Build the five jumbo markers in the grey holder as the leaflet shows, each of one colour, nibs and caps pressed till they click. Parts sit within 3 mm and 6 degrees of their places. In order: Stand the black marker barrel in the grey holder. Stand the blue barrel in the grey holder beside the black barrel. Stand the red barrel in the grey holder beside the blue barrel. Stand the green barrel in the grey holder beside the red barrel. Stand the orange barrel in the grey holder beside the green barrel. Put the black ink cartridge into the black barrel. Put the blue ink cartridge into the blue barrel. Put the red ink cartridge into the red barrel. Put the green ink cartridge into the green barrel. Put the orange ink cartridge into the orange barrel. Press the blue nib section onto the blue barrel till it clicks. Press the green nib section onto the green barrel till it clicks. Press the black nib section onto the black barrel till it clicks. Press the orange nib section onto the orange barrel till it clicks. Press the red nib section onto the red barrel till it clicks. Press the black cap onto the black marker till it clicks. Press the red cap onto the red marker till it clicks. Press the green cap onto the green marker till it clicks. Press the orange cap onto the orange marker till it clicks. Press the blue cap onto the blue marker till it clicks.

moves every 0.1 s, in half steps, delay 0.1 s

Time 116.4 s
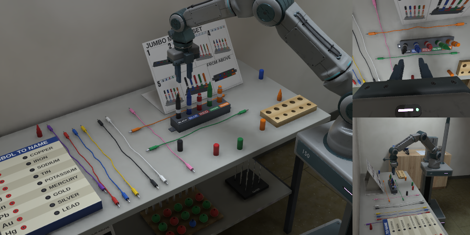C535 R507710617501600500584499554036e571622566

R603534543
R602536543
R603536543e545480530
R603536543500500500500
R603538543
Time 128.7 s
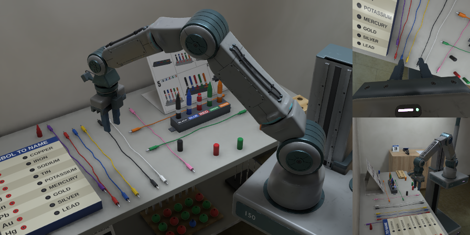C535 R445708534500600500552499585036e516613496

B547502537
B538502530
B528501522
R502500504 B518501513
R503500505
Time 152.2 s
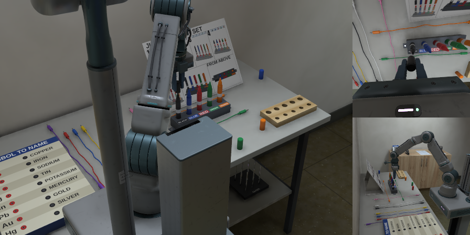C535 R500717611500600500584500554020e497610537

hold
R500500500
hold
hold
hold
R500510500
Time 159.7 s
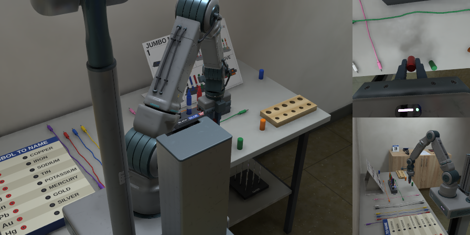C535 R532737581500600500585500553020e514610529

R476456599
R476456599
R476456599
R476458599
R477458599e493538543
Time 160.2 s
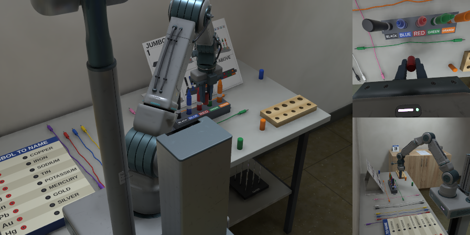C535 R526725606500600500585500553020e509614537

R478462592
R484478569
R490494544
R494502520
hold
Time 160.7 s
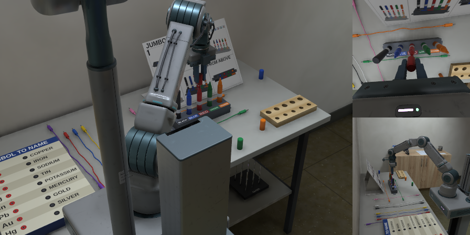C535 R521718626500600500585500553020e507623547

hold
hold
R502510499
R502522499
R502532499
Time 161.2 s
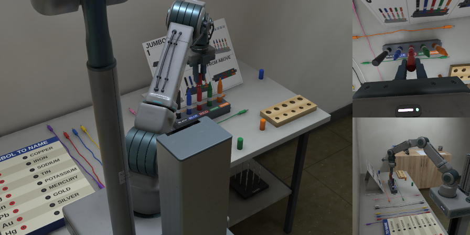C535 R521720627500600500585500553020e507624547

R500536500
R499534498
R500532500
R500526500
R500526500
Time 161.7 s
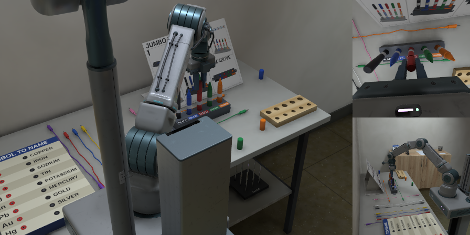C535 R521728627500600500585500553020e508627550

R499520498
R499526498
hold
R497522499
R497510499
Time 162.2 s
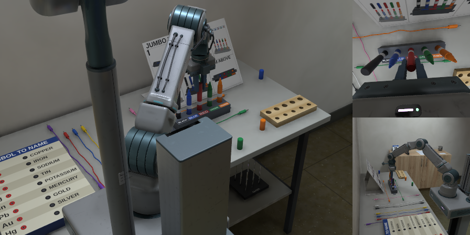C535 R521729627500600500585499553020e508629551

R499496498
R500488500
R500484500
hold
hold
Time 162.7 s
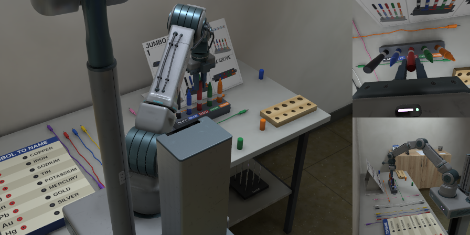C535 R521727626500600500585500553020e508628550

R500498500
hold
hold
hold
R500510500
R500518500500500500517
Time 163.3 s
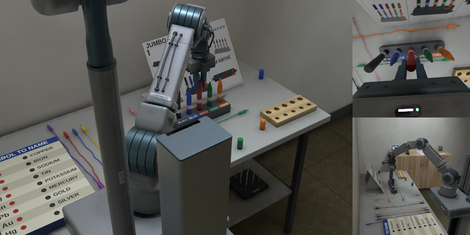C535 R521727627500600500585500553020e508627550

R500518500
hold
hold
R499492498
R498466501
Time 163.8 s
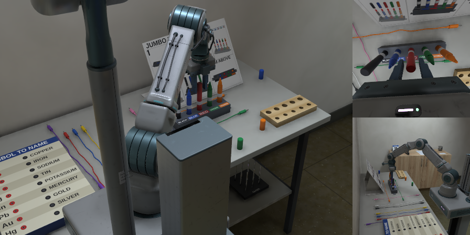C535 R521730627500600500585500553037e508628550

R500432500
R504406494
R512404483
R532444459
R549496435
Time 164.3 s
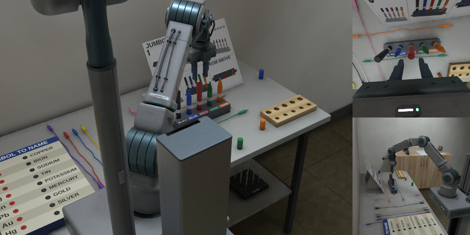C535 R522713625500600500585500553037e507621545

R559538422
R555556424
R553564425
R553566425
R554564426
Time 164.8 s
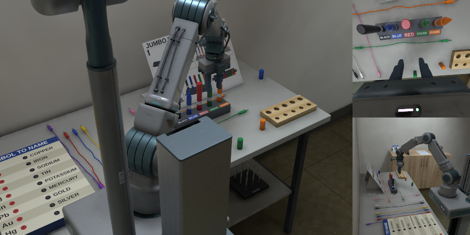C535 R535720607500600500585500553037e513615536

R554564426e542506481
R554564426
R553564425
R550562428
R549560433
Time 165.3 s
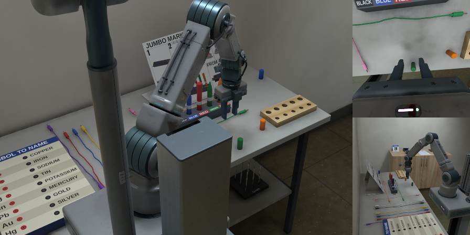C535 R548737588500600500585500553037e523616531

R539546447
R527532463
R511516482
hold
hold
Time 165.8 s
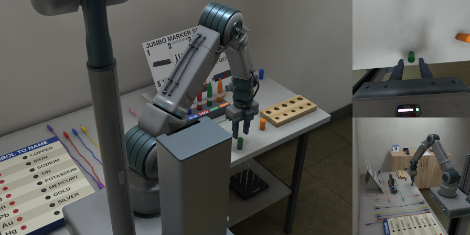C535 R557748576500600500585500553037e530619529

hold
hold
R500528500
R502556499
R502560499
R502540499
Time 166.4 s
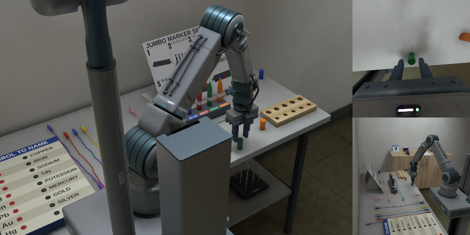C535 R557753576500600500585500553037e531623531

R500520500
hold
hold
R499498498500500500463
hold
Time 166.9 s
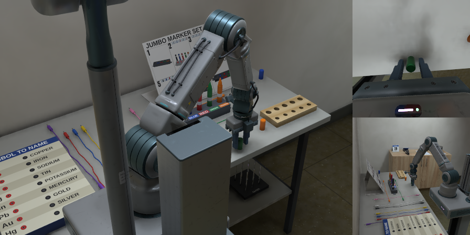C535 R557759576500600500585500553037e533626534

hold
hold
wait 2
R499470503
R497440508
R489414525
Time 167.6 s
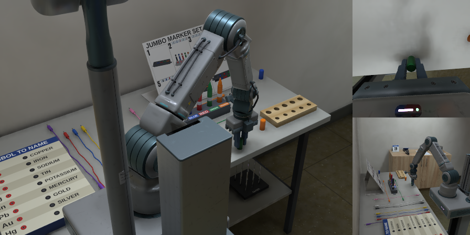C535 R557757576500600500585500553021e533625533

R480412542
R468422568
R461438582
R457448593
R459454596
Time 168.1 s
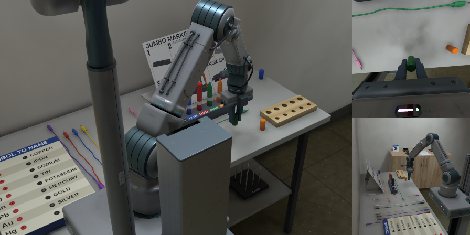C535 R551737589500600500585500553021e524617531

R457456597
R456458595
R456458595
R456458595
R458458594
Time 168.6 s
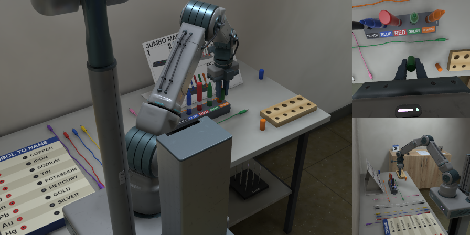C535 R541725613500600499585500553021e517622541

R460462589
R468478568
R479494545
R491502519
hold
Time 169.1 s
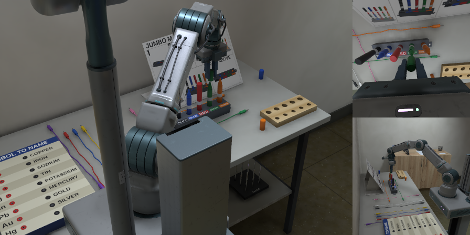C535 R532718633500600499585500553021e511632552

hold
R500510500
R500522500
R500534500
R500536500
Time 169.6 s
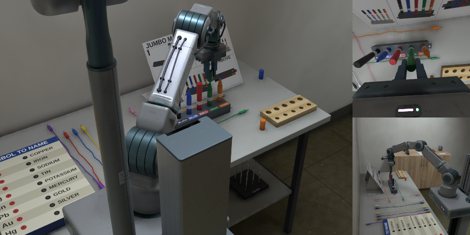C535 R532720633500600500585500553021e511633553

R500534500
R500530500
R500528500
R499524498
R500520500
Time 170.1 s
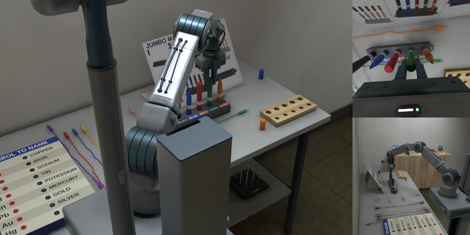C535 R532729633500600500585500553021e512637554

R500526500
hold
R499522498
R499510498
R499496498
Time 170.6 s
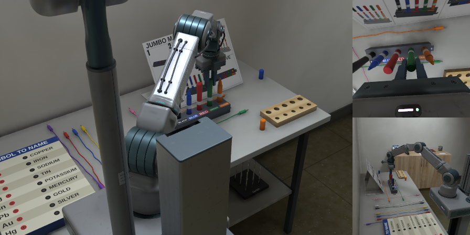C535 R532729633500600500585499553020e512637555

R500488500
R500484500
R500486500
hold
hold
